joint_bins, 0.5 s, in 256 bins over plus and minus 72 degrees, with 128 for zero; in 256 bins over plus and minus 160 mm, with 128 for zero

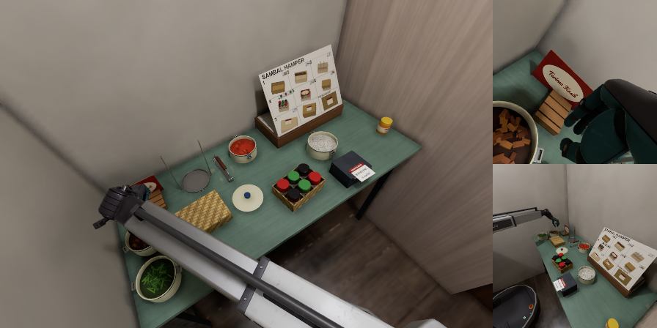R joints -14 88 287 -24 -59 35, 898 151 170, -2 -9 -100, 96 -27 0, 14, tips 15 33 122, 24 62 123, 6 62 123, -9 31 78, -19 32 71. Torso joints 699. Base. Camera 312 121 847, 49 -40 -77, -72 -68 -11

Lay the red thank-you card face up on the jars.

128 128 128 128 128 128 38 128 128 128 128 128 128 128 128 128 128 128 128 128 128 128 128 206 121 128
